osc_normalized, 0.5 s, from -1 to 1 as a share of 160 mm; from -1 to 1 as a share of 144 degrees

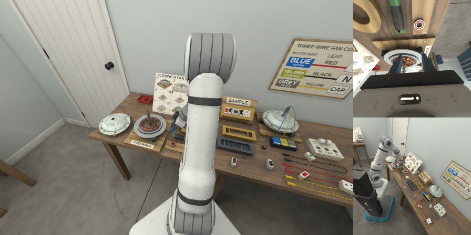R 462 -191 118, 42 36 -84, -66 75 -1, 51. Base. Head -35 43. Camera -8 102 706, 60 -42 -68, -57 -82 0

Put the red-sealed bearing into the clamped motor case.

[-0.316, -0.076, -0.322, 0.006, -0.007, 0.031, 0.07, 0.000, 0.000, 0.000, 0.000, 0.000]
